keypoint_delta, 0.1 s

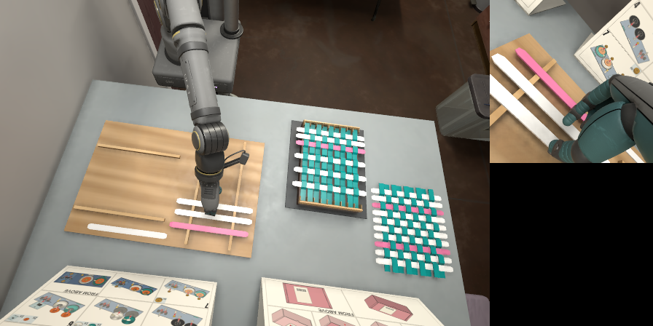R -53 639 104, 0 100 0, -13 0 -99, 11, tips 13 23 104, 13 56 105, 5 37 63. Base. Camera 690, 4 94 33, 100 -5 0

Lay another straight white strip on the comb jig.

R500504501499501495500501504t500501500i500500500m500500500 B500500500
